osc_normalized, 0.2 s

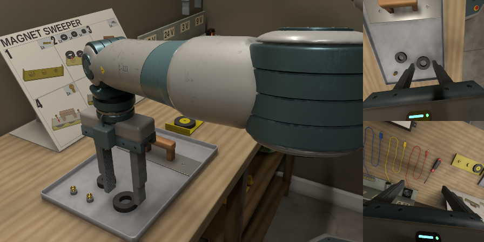R 694 -288 254, 0 0 -100, 0 100 0, 128. L 611 419 39, 0 0 -100, -98 18 0, 61. Camera 338 875 473, 28 -83 -48, -95 -32 0

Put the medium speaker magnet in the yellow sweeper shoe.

[0.000, 0.000, 0.000, 0.000, 0.000, 0.000, -1.00, 0.002, 0.001, -0.053, 0.000, 0.000, 0.000, 0.04]
